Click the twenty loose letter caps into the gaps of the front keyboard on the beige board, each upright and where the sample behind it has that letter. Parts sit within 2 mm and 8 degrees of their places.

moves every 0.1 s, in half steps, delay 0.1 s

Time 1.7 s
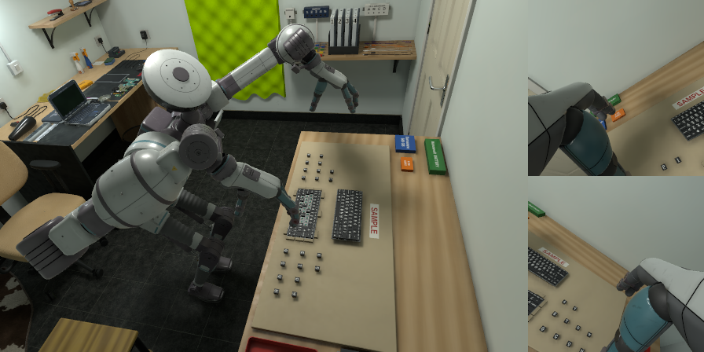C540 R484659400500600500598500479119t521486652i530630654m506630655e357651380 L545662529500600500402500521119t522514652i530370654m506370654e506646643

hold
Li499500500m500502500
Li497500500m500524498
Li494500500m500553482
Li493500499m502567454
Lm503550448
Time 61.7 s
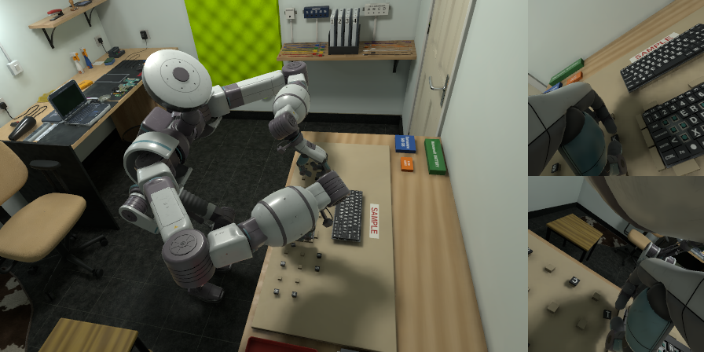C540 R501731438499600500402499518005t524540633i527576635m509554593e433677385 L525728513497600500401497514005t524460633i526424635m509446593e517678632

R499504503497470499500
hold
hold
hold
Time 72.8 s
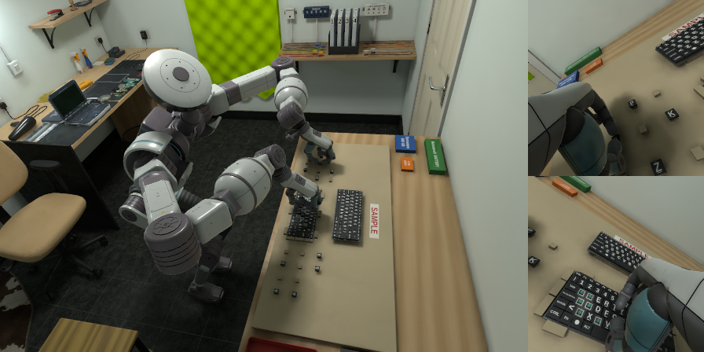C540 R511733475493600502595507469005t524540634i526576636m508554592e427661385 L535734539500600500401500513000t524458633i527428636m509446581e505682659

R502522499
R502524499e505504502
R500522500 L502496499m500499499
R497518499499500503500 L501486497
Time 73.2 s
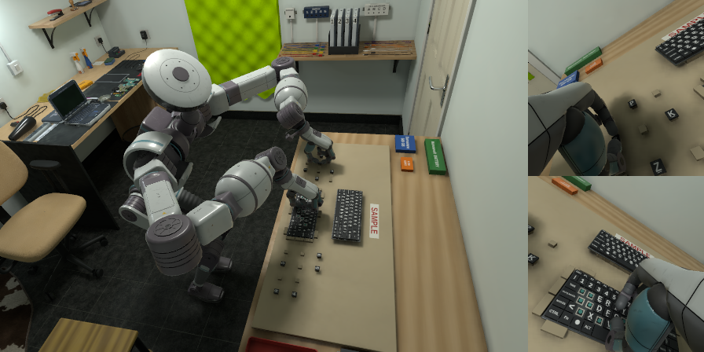C540 R512735475494600502595507469004t524540634i527575634m508554593e427662385 L535734539500600500401500513000t524458633i527428636m509445580e505682659

R497510499 L496478486
R497496499499500503500i499502503 L489474470
R497480488i499503503 L481480452
R500460470 L474488437e535488435
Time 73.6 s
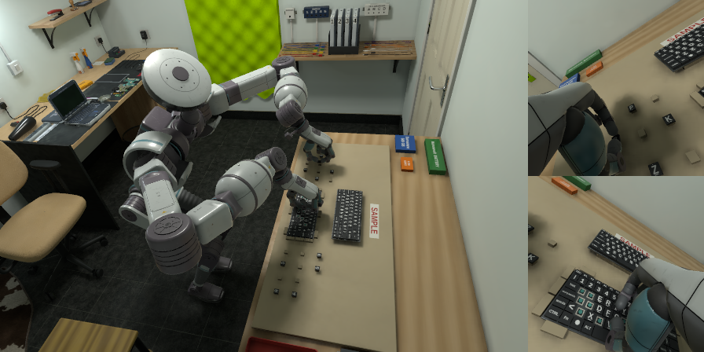C540 R511735475494600502595507469004t524540634i527575634m508555593e427661385 L534730537500600499401500513001t524458633i527428636m509445579e506680657

R504458444499500498500i500501500 L471496430e537488429
R506474419i500499499 L470500426500502500500e535492426
R507492401499502498500e421542465 L471500425e533498422
R508500394499502498500 L471500425e531496421
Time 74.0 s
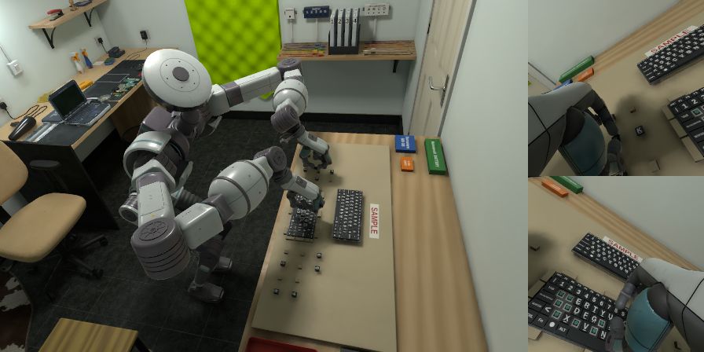C540 R512728462494600501595506469005t524540634i526577636m508555593e414664379 L528728522500600499401500514001t524458633i527428636m509445579e515678639

R506502395 L471500425e528494414
R506500395498500496500 L470500428e524492415
R504498395 L469500429e521498414
R506500395498502496500 L469500429e518496416
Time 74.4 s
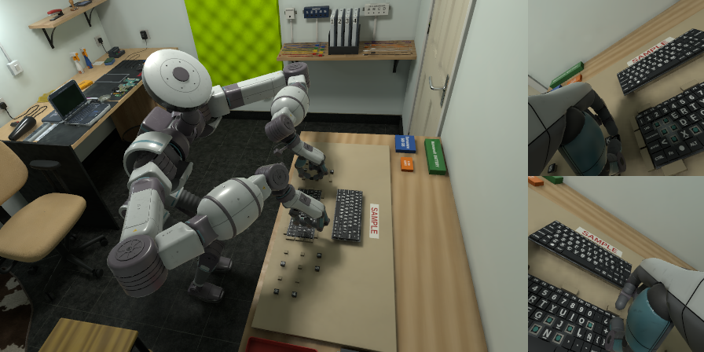C540 R514728444495600501595505468005t524540634i526577635m508555593e402669376 L523728509500600499401500514001t524458633i527428636m509445579e519677626

R507500396498502496500 L470500426e515496415
R509500396 L471500425e512494418
R506506404498500496500 L470500428
R505514417 L470500428499502498500
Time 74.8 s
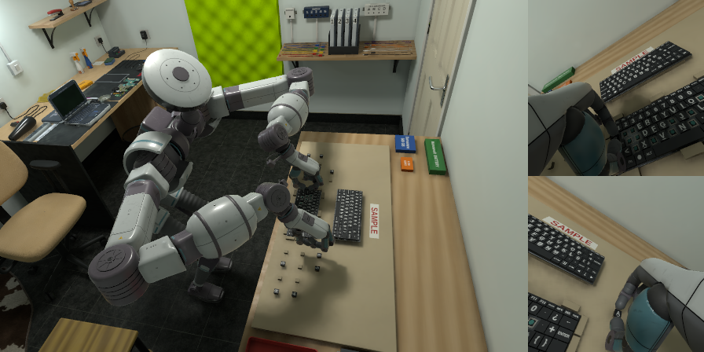C540 R515728423497600501595503468005t524540634i526577635m508555593e390674373 L516728494500600499401500514001t524458633i527428636m509445579e522676609

R504522439 L471504430
R504524463 L474510435e501502428
R502524484497500499500 L480516450e499502444
R500518496 L486520469
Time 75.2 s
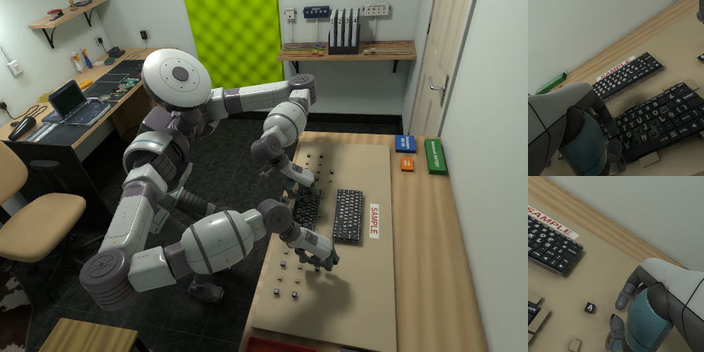C540 R516732410498600500595502468005t524540634i526577635m508555593e385677373 L511729480501600499401501515001t524458633i527428636m509445579e523677593

R500512500499500498500 L494520485
R501508502 L498516496
L500510500
R500502500
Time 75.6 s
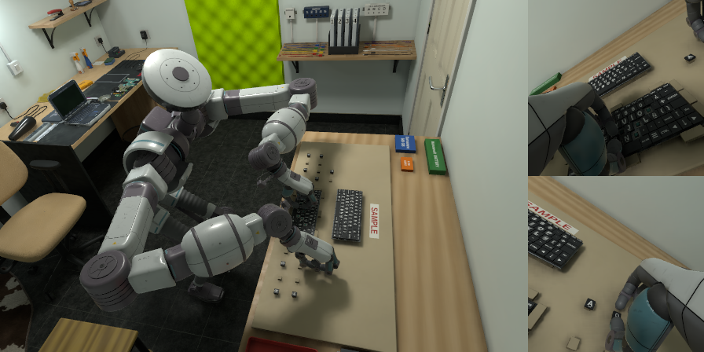C540 R516735409499600500595501468005t524540634i526577635m508555593e384678373 L509733475501600499401501515001t524458633i527428636m509445579e523678588

hold
hold
hold
L497502499
hold
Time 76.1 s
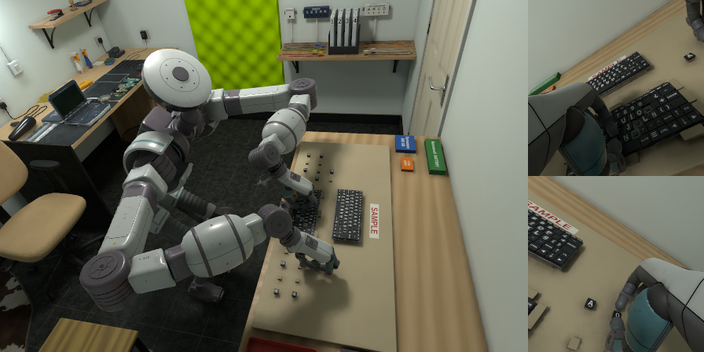C540 R516735409499600500595501468005t524540634i526577635m508555593e384678373 L509733475501600499401501515001t524458633i527428636m509445579e523679588

L497502499
hold
hold
Rt500504500i500496500 L500500500501500502500t501498499i500502499
R500500500500502500500t500505500i501495500 Lt500499500i500501500
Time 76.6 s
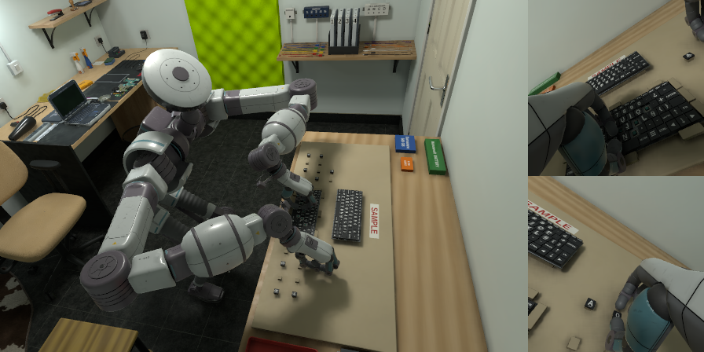C540 R516735409499600500595501468004t524540634i526576636m508555593e384678373 L509734475501600499401501515001t524458633i527428636m509445579e523679588

Ri501495500 Lt500501500i500499500
Rt500504500i501495500
Rt500500499i500499499 Lt500502500i500498500
Rt500502498i500497498m500500497 Lt500502500i500497500m500500501
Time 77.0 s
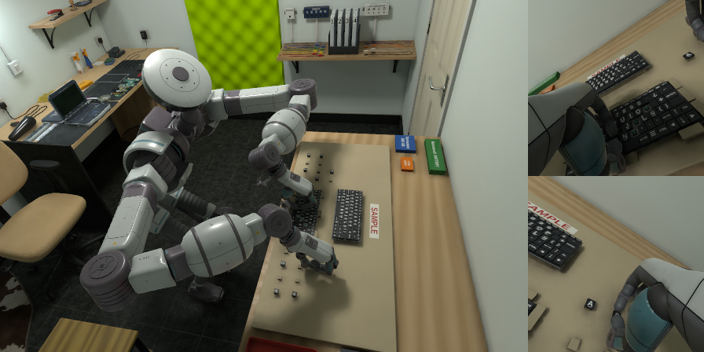C540 R516735409499600500594501467000t524543634i527572636m508555593e384678373 L509733475500600499401500515002t524458633i527428636m509445579e523679588

Rt501503497i501496497m500499496 L498494501499500503500t500502500i499496500m500501503
L495488502500500504500t500501500
Rt501505498i501495498m500500496 L484488507501500508500m500501505
Rt500505498m501500496 L474494511502500510500m500500507
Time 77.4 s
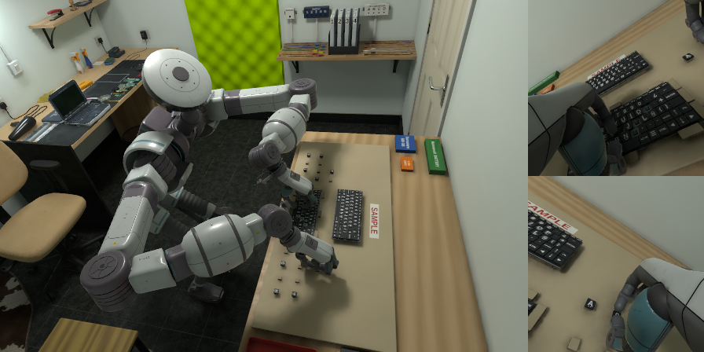C540 R516735409499600500594501467000t525543633i527572635m508554589e384678373 L507732476497600500401497515005t524460633i526424636m509446582e523679588

Rm501500496 L480498509501500508500m500500508
Rm500500496 Li500500499m500500507
L500500500
Rm500500496 Lm500500503
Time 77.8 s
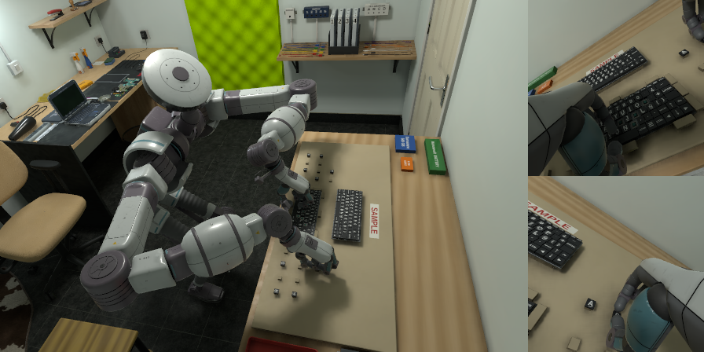C540 R516735409499600500594501467000t524543633i527572636m509554584e384678373 L504732477494600500401494515005t524460633i526424635m509446591e523680589

hold
Rm500500497 L500504500
Rm500501498 L500512500
L501520502e500508500
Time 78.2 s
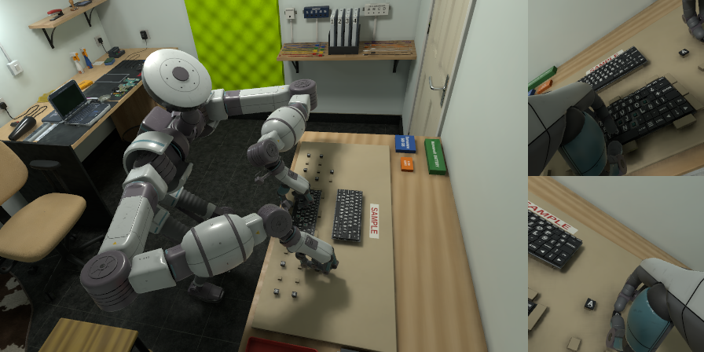C540 R516735409499600500594501467000t524543633i527572636m509554580e384678373 L504732477494600500401494515005t524460633i526423635m509446593e523680588

L501524502e500508500
L500520500i500500501e501506502
L498518501
L498510501i499499503
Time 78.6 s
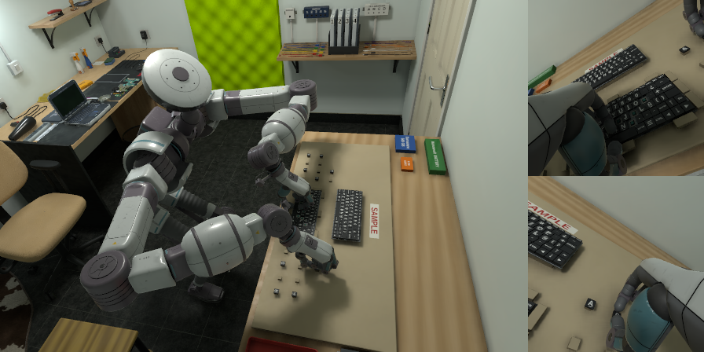C540 R516735409499600500594501467000t524543633i527572636m509555580e384678373 L505734477495600499401495515004t524460633i527425633m509446593e523681589

L496502502i499498504
L501488506i499498504
L505474517
L514468533500500500500
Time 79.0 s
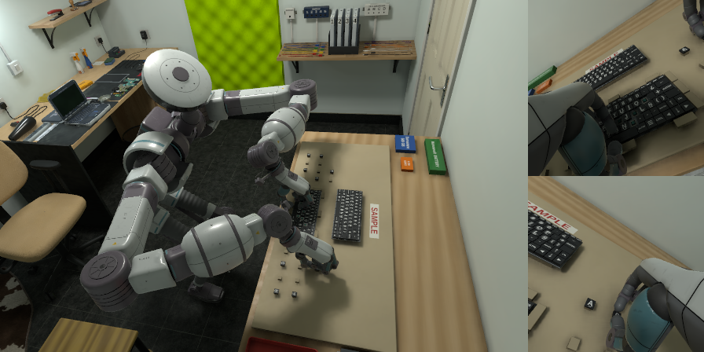C540 R516735409499600500594501467000t524543634i527572636m509555580e384678373 L505733478494600500401494515005t524460633i526423637m509446593e523680589

L522474549i500501499e499484553
R501492502 L527488560e498488571
R500480504 L530496563
R502468519 L529498566501500497500i500500499
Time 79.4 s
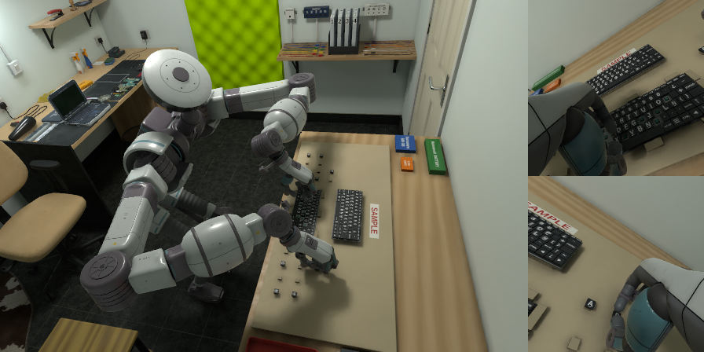C540 R516734409499600500594501467000t524543634i527572636m509555580e384678373 L509728488494600500401495515005t524460633i526424636m509446593e523677599

R501468543 L529502566
R505472570 L529500566e491502578
R506486593 L531500565e487500575
R507496604 L529500566499500498500e484500579
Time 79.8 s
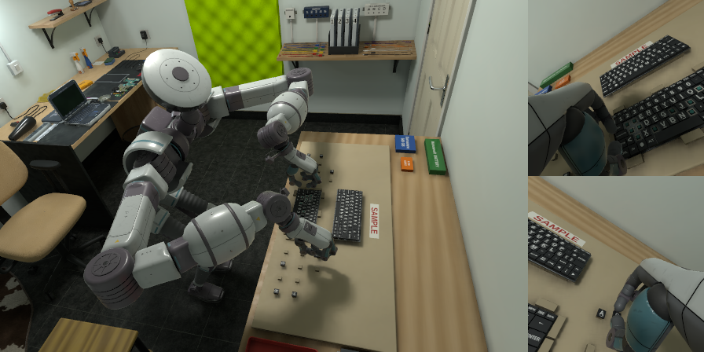C540 R517728422499600500594500467000t524543634i527572636m509555580e390675373 L516728503496600500401496515005t524460633i526424635m509446593e521678618

R506500609e566472510 L529500566e481502576
R504500609500498500500e572472514 L529500566e479502577
R504500609e575470517 L531500565e477502576
R504502609e581474521 L529502566499498498500e474502575
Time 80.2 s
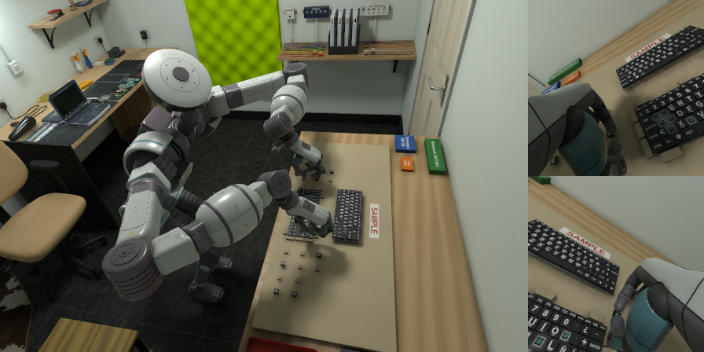C540 R518728441500600499595500468000t524543634i527572636m509555580e401671375 L521728514497600500401497515005t524460633i526424635m509446593e518678630

R506500609e586470526 L529500566
R505500611e590472530 L529500566
R504500609e593470538 L531500565502500499500
R504502609e595472543 L529500566501500497500
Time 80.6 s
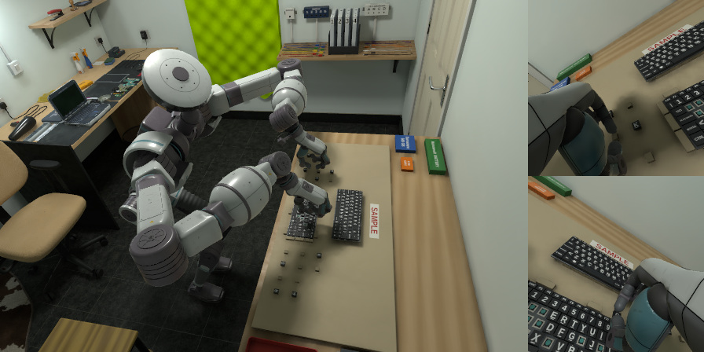C540 R518728462500600499595500468000t524543634i527572636m509555580e418665380 L527728527498600499401498514005t524460633i526424635m509446593e512679645

R506498609e595472548 L529500566
R506504602501498502500e592482551 L529500566
R505508590e580486548 L529500566
R503518566e560492537 L529504561499500498500
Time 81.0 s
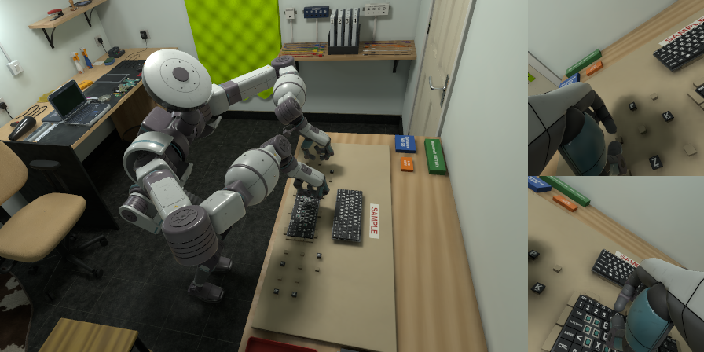C540 R520729485499600499595501468000t524543634i527572636m509555580e441659392 L534728542499600500401499514005t524460633i526424635m509446593e503680662

R502524540502500499500 L525512557
R501526517 L519520542
R501520506 L511520526
R499514503 L505520511
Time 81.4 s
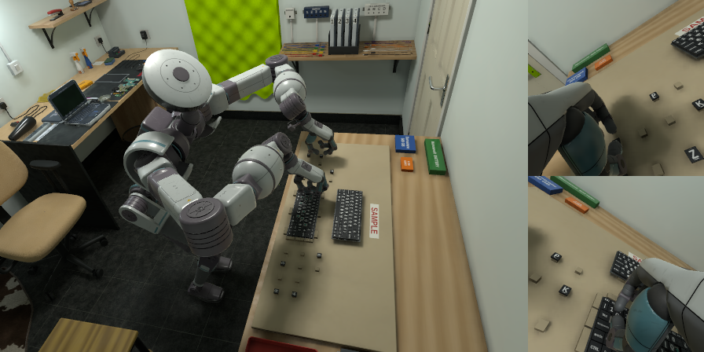C540 R520733491499600499595500468000t524543634i527572636m509555580e446660395 L537731551499600499401499515005t524460633i526424635m509446593e498682670

R500508500 L502516504499498498500
R500504500 L500510500
L500504500
hold
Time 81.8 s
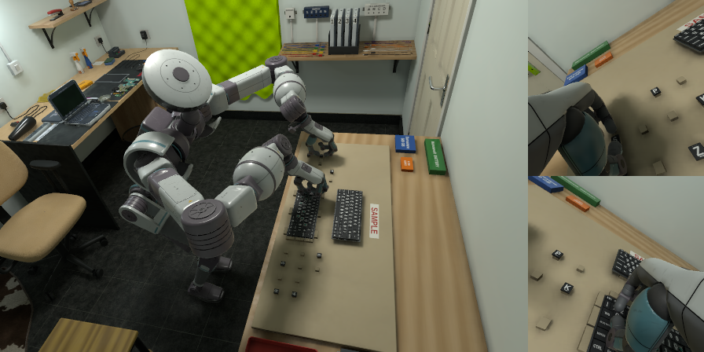C540 R520735491499600500595501468000t524543634i527572636m509555580e447661395 L538734552500600499401500514005t524460633i526424635m509446593e497684671

hold
hold
R498502496
R498504495
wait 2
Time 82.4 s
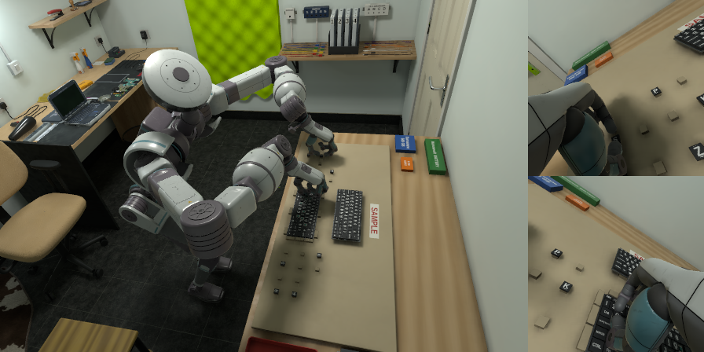C540 R520735491499600500595500468000t524543634i527572636m509555580e446662395 L538734552500600499401500514005t524460633i526424635m509446593e497684671

hold
Rt501504498i501497498m500501499 Lt500498500i500502500
R501500502t500501500i500499500m500500499 Lt500495500i501505500
Rt500499500i500501500m500499500
Rm500499501 Lt500496500i501505500
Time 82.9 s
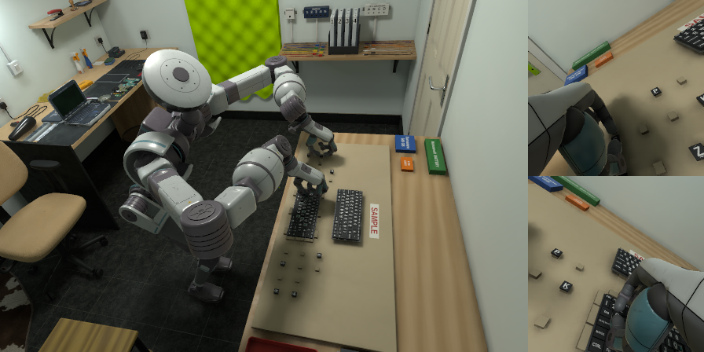C540 R520735491499600500595501468001t524543634i527572636m509556579e446662395 L538734552500600499401500514001t524457633i527427635m509446593e497684671

Rt500498500i500502500 Lt500501500i500501500
Lt500499499i500502499m500500499
R497494499501500502500t500497500i500503500 Lt501497498i501504498m500501496
R493486499500500504500t500499500
